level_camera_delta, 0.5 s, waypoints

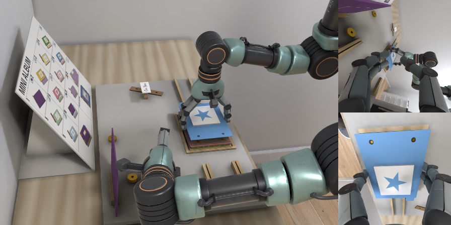R 125 695 923, 1 100 6, -98 2 -18, 113, tips 0 -66 146, 12 63 147, -12 64 147. L -1 588 680, 1 30 95, 18 -94 29, 24, tips 0 21 145, 12 -20 147, -12 -20 147. Base. Camera 1554, 2 59 81, 100 -3 0

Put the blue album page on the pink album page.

R500517500500500500486t500526503i500480502m500481502 L500500500500500500501t500500500i500500500m500500500 B500500500
